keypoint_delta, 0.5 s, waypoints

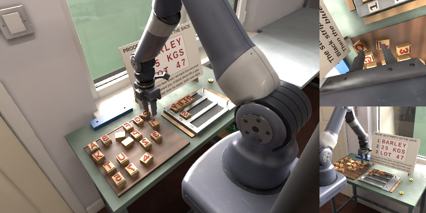R -85 545 659, 0 100 0, 65 0 -76, 46. Base. Camera 621, -5 63 78, 100 8 0

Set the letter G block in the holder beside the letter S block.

R449519497499500501498500500 B500500500
